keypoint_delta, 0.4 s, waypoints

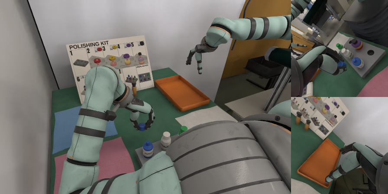R 215 322 683, 0 100 0, -30 0 95, 81, tips 13 -10 103, 18 89 104, 3 90 105. L -9 389 386, 0 100 0, -96 0 -28, 14, tips 13 -25 104, 19 -50 104, 4 -54 106. Base. Camera 532, 0 58 82, 100 0 0

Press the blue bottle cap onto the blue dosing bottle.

R500500500500501500500500500 L515507479514500503490499493t501477491i498512495m500511495
